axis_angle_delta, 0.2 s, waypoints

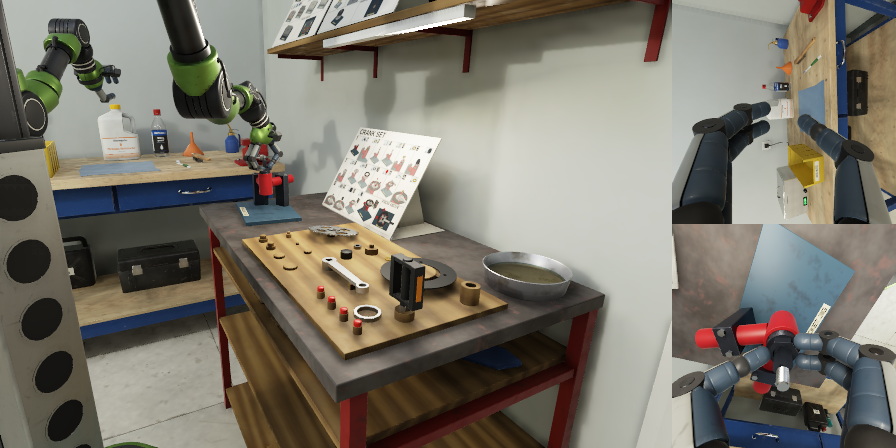R 668 -93 990, -1 1 -100, -92 38 1, 23, tips 0 -22 128, 12 18 129, -12 18 129. L 611 413 1241, 89 33 -30, -29 -10 -95, 30, tips 0 24 145, 12 -23 146, -12 -23 146. Base. Camera -505 -705 1223, 91 29 -30, 30 -95 1

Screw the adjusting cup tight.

right position: -0.1 -0.1 0.0; rotation: -0.01 0.00 -1.00 37.4; gripper: 0.8; thumb: 0.0 0.6 -0.2; index: 0.0 -0.1 0.0; middle: 0.0 -0.2 0.0
left position: -0.1 0.0 0.0; gripper: 3.0; thumb: 0.0 0.0 0.0; index: 0.0 0.0 0.0; middle: 0.0 0.0 0.0
base: 0.0 0.0 0.0
